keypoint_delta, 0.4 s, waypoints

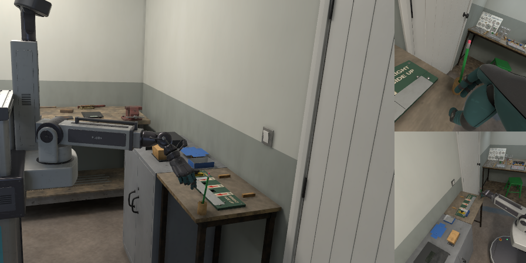R 16 637 1558, 31 93 17, 51 -1 -86, 30, tips 15 25 122, 24 70 123, 7 70 123, -9 31 78, -18 32 69. Base. Camera 739, 2 24 97, 100 -7 0

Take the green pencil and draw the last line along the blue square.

R513497412513497495498499497t500500500r500500499l500500501 B500500500
